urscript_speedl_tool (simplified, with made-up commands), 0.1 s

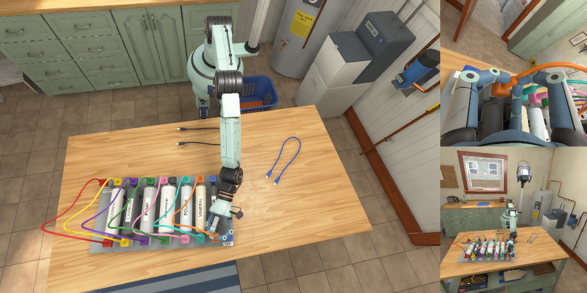R 17 855 28, -26 23 -94, -94 -26 19, 8, tips 0 -14 132, 9 8 131, -3 9 130. Base. Camera 937, 4 90 44, 100 -4 0

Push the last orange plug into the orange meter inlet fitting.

speedl(in_tool([0.007, 0.006, -0.004, 0.00, 0.00, 0.00]), a=5)
rq_move(233)
set_thumb([0.000, -0.006, 0.016])
set_index([0.007, 0.006, 0.018])
set_middle([-0.002, 0.014, 0.017])
set_base([0.000, 0.000, 0.00])
